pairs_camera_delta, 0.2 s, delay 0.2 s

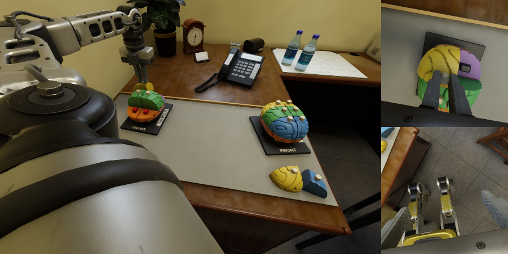R 307 136 45, 0 71 71, 58 57 -58, 110. L -191 -191 649, 0 70 71, 97 17 -16, 13. Base. Head 54 45. Camera 1231, 0 -71 -71

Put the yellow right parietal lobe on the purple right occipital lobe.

R: position x=+0 y=+0 z=+0 | L: position x=+0 y=+3 z=-2 rotation rx=+0.0 ry=+0.1 rz=+0.1 grip=-13 | base forward=+0 left=+0 turn_left=+0.0
